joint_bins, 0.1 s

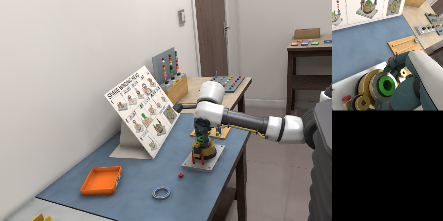R joints 13 -2 91 -35 -87 62, 466 -309 78, 0 1 -100, 42 -91 0, 54, tips 14 13 124, 24 81 125, 6 81 125, -9 40 64, -21 39 57. Torso joints 440. Base. Camera 249 582 567, 33 -87 -37, -94 -31 -13

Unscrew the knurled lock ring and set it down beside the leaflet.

120 136 141 153 140 94 103 128 128 128 128 127 128 128 128 128 128 128 127 129 128 127 128 128 128 128
